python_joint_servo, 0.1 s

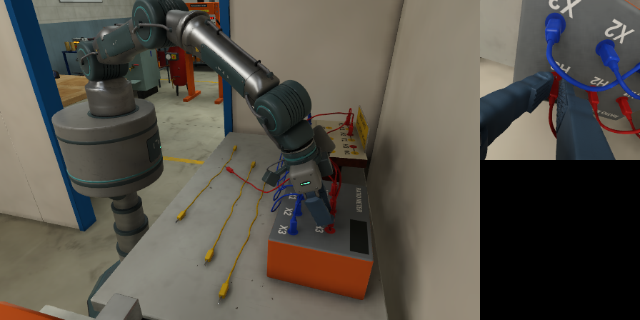R joints 44 67 48 21 49 -46, 665 -528 143, 40 -2 -92, 17 98 5, 11. Torso joints 310. Base. Camera 503 -1032 532, -2 89 -46, 100 1 -2
arm.servo_j([0.774, 1.170, 0.841, 0.359, 0.847, -0.794])
arm.gripper.move(0.011)
torso.move(0.310)
base.move(0.000, 0.000, 0.000)

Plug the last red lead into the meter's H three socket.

arm.servo_j([0.773, 1.177, 0.839, 0.358, 0.845, -0.794])
arm.gripper.move(0.000)
